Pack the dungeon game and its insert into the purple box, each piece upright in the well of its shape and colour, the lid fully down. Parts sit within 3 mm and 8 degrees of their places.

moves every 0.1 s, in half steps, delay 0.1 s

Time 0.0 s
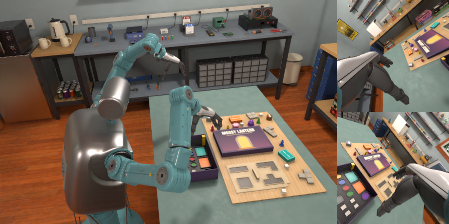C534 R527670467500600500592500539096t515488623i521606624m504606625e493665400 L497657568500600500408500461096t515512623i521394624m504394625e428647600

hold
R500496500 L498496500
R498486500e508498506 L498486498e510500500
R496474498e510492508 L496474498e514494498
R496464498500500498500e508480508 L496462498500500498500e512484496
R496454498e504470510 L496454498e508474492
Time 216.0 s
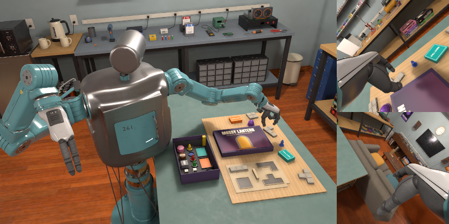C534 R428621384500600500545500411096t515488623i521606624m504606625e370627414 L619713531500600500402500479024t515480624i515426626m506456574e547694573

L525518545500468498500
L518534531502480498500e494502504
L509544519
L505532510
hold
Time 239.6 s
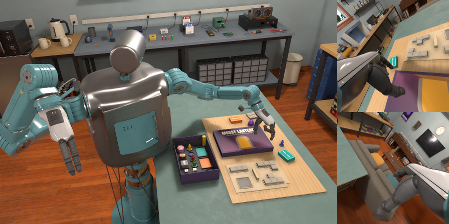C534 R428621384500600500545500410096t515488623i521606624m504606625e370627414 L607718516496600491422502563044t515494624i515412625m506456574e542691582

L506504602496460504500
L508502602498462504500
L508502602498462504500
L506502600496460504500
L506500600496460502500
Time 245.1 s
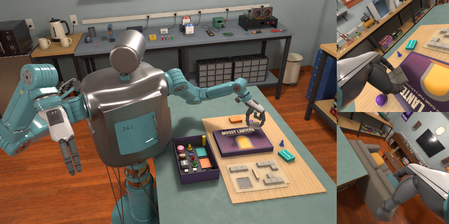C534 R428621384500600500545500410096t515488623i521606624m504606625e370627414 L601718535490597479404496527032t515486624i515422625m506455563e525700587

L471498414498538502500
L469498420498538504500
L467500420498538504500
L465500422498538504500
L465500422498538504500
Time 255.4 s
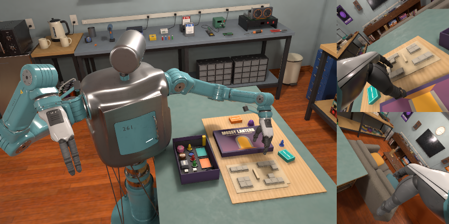C534 R428621384500600500545500410096t515488623i521606624m504606625e370627414 L599718493482598497474499597053t515500624i515406625m506457574e556686570

L604500498505488482500
L602500498505488482500
L596500498503488484500
L580504497503490486500
L558508496503492488500
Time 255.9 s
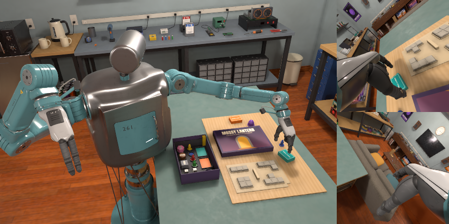C534 R428621384500600500545500410096t515488623i521606624m504606625e370627414 L625718493496600499464500593053t515500624i515406625m506457574e564679561

L532508498
hold
hold
hold
L496522498
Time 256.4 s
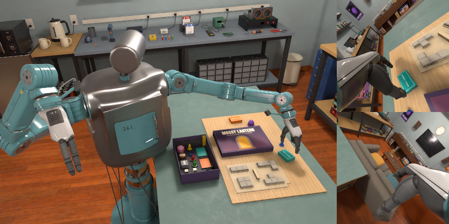C534 R428621384500600500545500410096t515488623i521606624m504606625e370627414 L631719493500600500462500593053t515500624i515406625m506457574e566677556

L494544496
L496552496
L498546496500500498500t500497500i500503500
L498540498t500492500i500508500
L498536500t500498500i500502500
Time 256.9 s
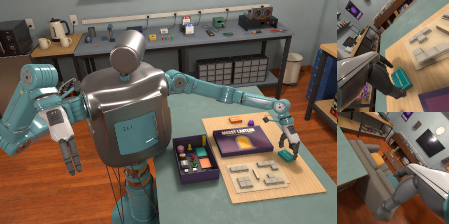C534 R428621384500600500545500410096t515488623i521606624m504606625e370627414 L630729492500600500462500593051t515498624i515408625m506457574e565682555

L500522500t500490500i500509500m500500499
Lt500497500i500504500m500499500
Lt500496500i500504500
Lt500494500i500506500
Lt501485499i501515499m500500497
Lt501476497i502524497
Lm500500497
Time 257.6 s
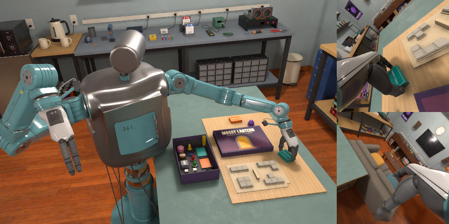C534 R428621384500600500545500410096t515488623i521606624m504606625e370627414 L630733492501600500462500592041t515492624i515415625m506456573e564684554

L500482500t501477497i502524497m500500497
L500454500t501479498i502522498m500500497
L496426500t501481498i501520498m500500497
L492412500t501483498i501518498m500500497
L468420502500506502500m500500497
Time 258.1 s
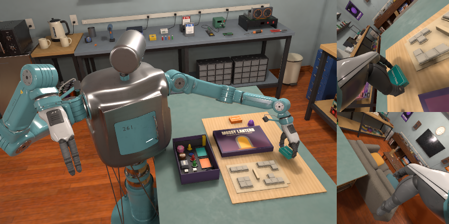C534 R428621384500600500545500410096t515488623i521606624m504606625e370627414 L630724492501600500462500592040t515491624i515416625m506456568e565680556

L434444504500518506500t501483499i502517499m500500497
L406468508502528508500t501484499i502515499m500500497
L392482509502532508500t501485499i501514499m500499498
L386488509502532508500
L384492509502530508500
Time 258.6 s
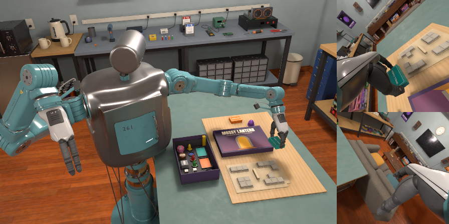C534 R428621384500600500545500410096t515488623i521606624m504606625e370627414 L612711493498600501478498598041t515491624i516416625m506456563e562678566

L386492509504530508500
L386490509504532508500
L396490508502530508500
L412494507502524508500
L440498504502516506500
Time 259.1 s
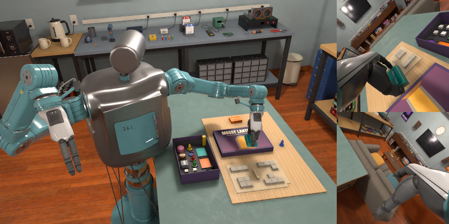C534 R428621384500600500545500410096t515488623i521606624m504606625e370627414 L583708496494600505505495600041t515491624i515416625m506455563e555685573

L472500502500508504500
L494500500
hold
hold
B499500501
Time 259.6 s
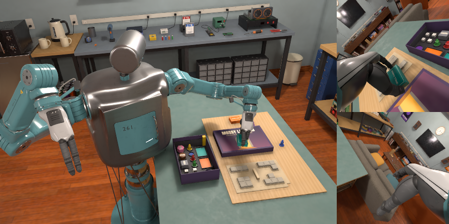C534 R428621384500600500545500410096t515488623i521606624m504606625e370627414 L575708496492599507512495599041t515491624i515416625m506455563e554686574

B492504509
B479510525
B465517541
B456521552
B452523556
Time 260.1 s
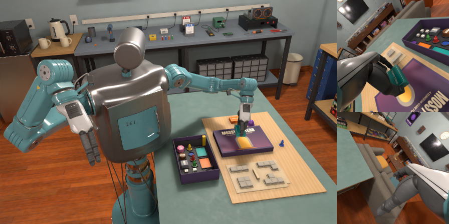C534 R440621395500600500552500415096t515488623i521606624m504606625e378627419 L577708520491599506503494600041t515491624i515416625m506455563e550686591

B453521554
B461518546
B473513533
B488506516
hold
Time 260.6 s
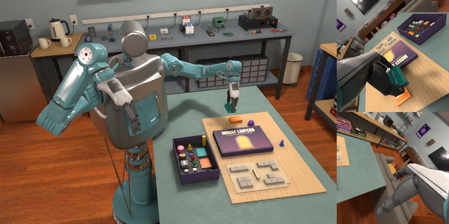C534 R461621422500600500566500425096t515488623i521606624m504606625e397627435 L574708568490599503487495599041t515491624i515416625m506455563e534686635

hold
hold
hold
hold
hold
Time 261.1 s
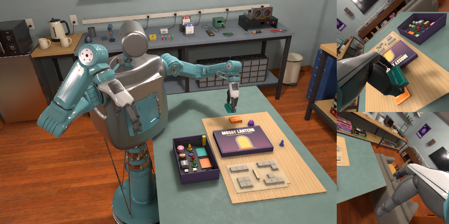C534 R461621420500600500566500425096t515488623i521606624m504606625e397627435 L575708566490599504487495599041t515491624i515416625m506455563e534686636

E499500
E486498
E459495
E427492
E406490
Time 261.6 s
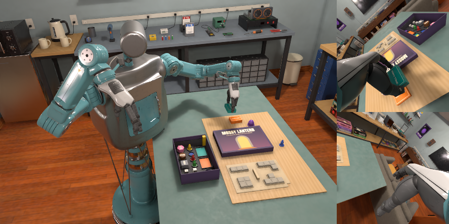C534 R461621420500600500566500425096t515488623i521606624m504606625e397627435 L575708566490599504487495599041t515491624i515416625m506455563e534686636

E403490
E423492
hold
hold
hold
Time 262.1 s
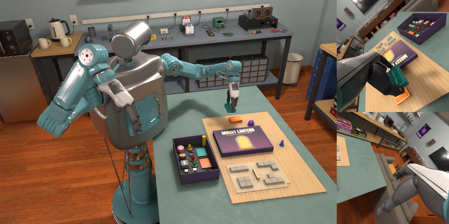C534 R461621420500600500566500425096t515488623i521606624m504606625e397627435 L575708566490599504487495599041t515491624i515416625m506455563e534686636

hold
hold
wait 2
L493502473
L483504444
L477504419
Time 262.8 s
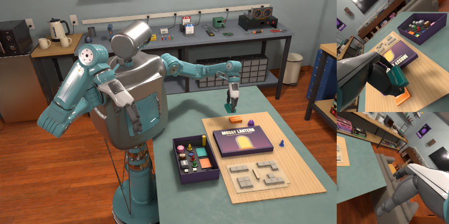C534 R461621420500600500566500425096t515488623i521606624m504606625e397627435 L574708565490599504487495599041t515491624i515416625m506455563e534686636

L471506406
L465506402
L459506404e542490454
L454506408e533512442
L449506410e525530430
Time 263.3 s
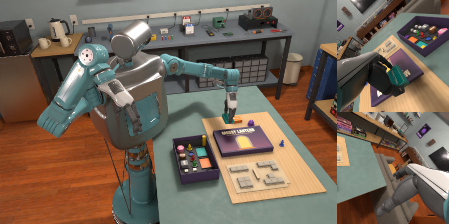C534 R461621420500600500566500425096t515488623i521606624m504606625e397627435 L566710541490599505487494599041t515491624i515416625m506455563e546680627

L439506413e517542425
L430506418
L421506429497502499500
L416506439
L411506450
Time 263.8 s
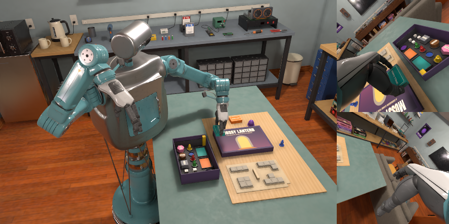C534 R461621420500600500566500425096t515488623i521606624m504606625e397627435 L550712520490599504487494599041t515491624i515416625m506455563e550690608

L412506458500500500500
L424504469
L442502477
L468500487
L488502496
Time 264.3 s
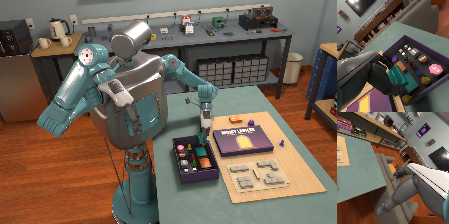C534 R461621420500600500566500425096t515488623i521606624m504606625e397627435 L529713509491599504487494599041t515491624i515416625m506455563e547698593

hold
L500500500
hold
L502512499
L503536501
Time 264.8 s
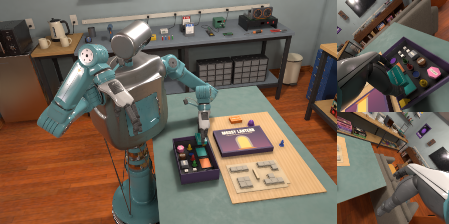C534 R461621420500600500566500425096t515488623i521606624m504606625e397627435 L528713509491599504487495599041t515491624i515416625m506455563e547698592

L503554501
L502558499
L499552498
L500548500
L500538500
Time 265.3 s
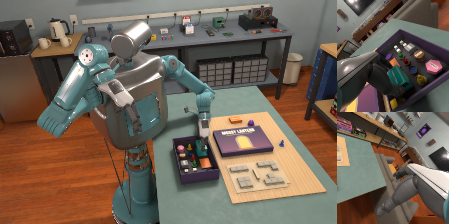C534 R461621420500600500566500425096t515488623i521606624m504606625e397627435 L528726509491599505487494599041t515491624i515416625m506455563e543702597

L500524500
L501510497498500501500
L503504497
L504506499499500498500
L503510501497500491500
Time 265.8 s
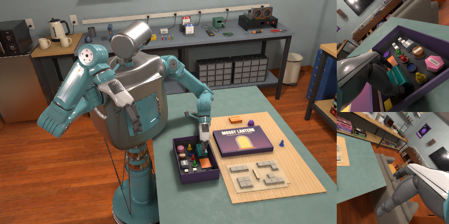C534 R461621420500600500566500425096t515488623i521606624m504606625e397627435 L529731508490599504487495599041t515491624i515416625m506455563e541703599

L497512503493500485500
L495510504492500484500
L494506502494500487500
hold
hold
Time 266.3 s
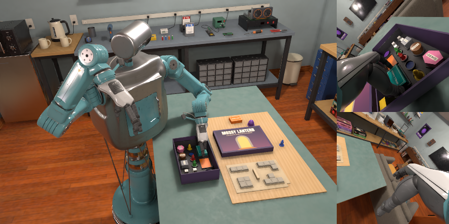C534 R461621420500600500566500425096t515488623i521606624m504606625e397627435 L528733509502600499487501599041t515491624i515416625m506455563e539704602

hold
Lt500493500i501507500
Lt501500500i500501500
Lt500501500i500499500
Lt500501500i500499500
Lt500502500i500498500
Lt500503500i500497500
Lt500504500i500496500
Lt500502500i500497500m500501503
Lt500501500i500497500
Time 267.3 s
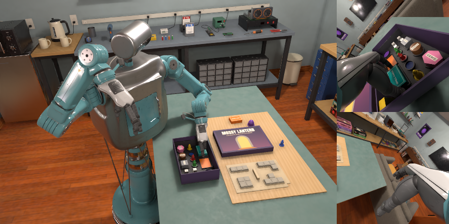C534 R461621420500600500566500425096t515488623i521606624m504606625e397627435 L528733509501600499487501599048t515496624i515411625m506455563e539704602

Lm500501506
Lm500500506
Lm500500506
L500498500m500500504
L500494500m500500503
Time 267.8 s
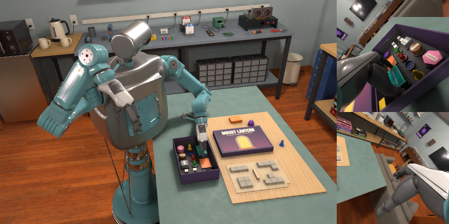C534 R461621420500600500566500425096t515488623i521606624m504606625e397627435 L528733509502600499487501599049t515497624i515410625m506456572e539704602

L500478500
L500452500
L503430501
L505418503
L517428507500492500500t500504500i500497500
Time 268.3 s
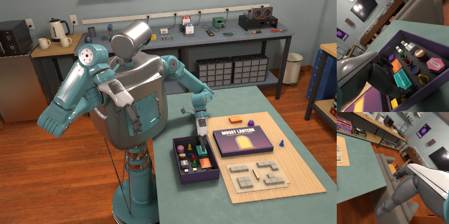C534 R461621420500600500566500425096t515488623i521606624m504606625e397627435 L529722509502600499487502599049t515497624i515409625m506456574e542702599

L535450511500480500500
L552474516501470502500
L564490521501466502500
L570498525502464499500
L570500527502464499500
